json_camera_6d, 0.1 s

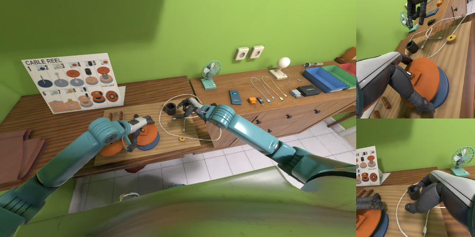R 2 -34 579, -76 33 55, 5 -82 57, 29, tips 15 16 125, 15 77 126, 6 43 74. L -164 73 584, 4 55 84, -45 76 -47, 96, tips 16 24 116, 22 -116 119, 4 -115 121. Base. Camera 1414, 0 -56 -83
{"right": {"position": [0.002, -0.034, 0.579], "rotation": [-0.642, -0.462, -0.612, 0.052, -0.822, 0.567], "gripper": 0.029, "thumb": [0.015, 0.016, 0.125], "index": [0.015, 0.077, 0.126], "middle": [0.006, 0.043, 0.074]}, "left": {"position": [-0.164, 0.073, 0.584], "rotation": [0.892, 0.358, -0.274, -0.450, 0.757, -0.474], "gripper": 0.096, "thumb": [0.016, 0.024, 0.116], "index": [0.022, -0.116, 0.119], "middle": [0.004, -0.115, 0.121]}, "base": [0.000, 0.000, 0.000]}

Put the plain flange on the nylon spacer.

{"right": {"position": [0.002, -0.034, 0.579], "rotation": [-0.642, -0.462, -0.612, 0.052, -0.822, 0.567], "gripper": 0.029, "thumb": [0.015, 0.016, 0.125], "index": [0.015, 0.078, 0.126], "middle": [0.006, 0.043, 0.073]}, "left": {"position": [-0.163, 0.085, 0.602], "rotation": [0.892, 0.359, -0.274, -0.450, 0.757, -0.473], "gripper": 0.096, "thumb": [0.014, 0.022, 0.116], "index": [0.020, -0.102, 0.124], "middle": [0.006, -0.105, 0.123]}, "base": [0.000, 0.000, 0.000]}
